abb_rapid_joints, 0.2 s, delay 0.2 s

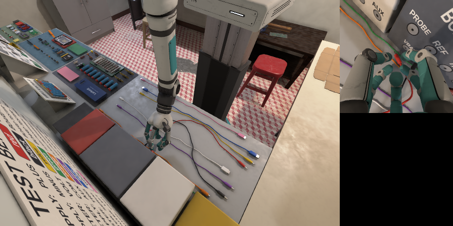R joints -10 74 110 -12 -44 110, 568 125 49, 60 25 -76, 10 -97 -23, 27, tips 0 -28 147, 28 -9 147, 9 12 146, 12 -17 93, -15 -5 146. Torso joints 940. Base. Camera 717 393 669, -40 -44 -80, -72 70 -3
MoveAbsJ [-9.9,73.8,109.9,-11.6,-44.0,109.8], vmax, fine, tool0;
g_MoveTo 27.2;
Set_thumb [0.0,-28.1,146.8];
Set_index [27.8,-8.9,147.0];
Set_middle [9.3,12.5,146.3];
Set_ring [12.3,-17.1,93.2];
Set_little [-15.0,-4.8,146.4];
Set_torso [940.0];
Set_base [0.0,0.0,0.0];

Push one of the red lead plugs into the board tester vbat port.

MoveAbsJ [-9.8,74.2,109.4,-12.3,-43.9,99.9], vmax, fine, tool0;
g_MoveTo 27.5;
Set_thumb [0.0,-28.9,147.0];
Set_index [28.1,-9.0,147.4];
Set_middle [9.6,12.7,146.5];
Set_ring [12.3,-17.3,93.2];
Set_little [-15.1,-4.7,146.4];
